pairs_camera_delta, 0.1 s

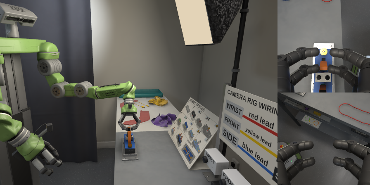R -300 257 654, 46 72 52, 57 21 -80, 34, tips 18 -25 130, 18 25 131, -18 25 131, -18 -25 130. L -51 214 1024, 5 94 -34, -99 2 -10, 17, tips 18 18 131, 18 -16 131, -18 -15 131, -18 15 131. Base. Camera 604, 2 -97 -25

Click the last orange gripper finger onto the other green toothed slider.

R: position x=+0 y=+0 z=+0 grip=+1 thumb thumb_x=+0 thumb_y=+0 thumb_z=+0 index index_x=+0 index_y=+0 index_z=+0 middle middle_x=+0 middle_y=+0 middle_z=+0 ring ring_x=+0 ring_y=+0 ring_z=+0 | L: position x=+0 y=+0 z=+0 grip=-8 thumb thumb_x=+0 thumb_y=-4 thumb_z=+0 index index_x=+0 index_y=+5 index_z=+0 middle middle_x=+0 middle_y=+5 middle_z=+0 ring ring_x=+0 ring_y=-5 ring_z=+0 | base forward=+0 left=+0 turn_left=+0.0
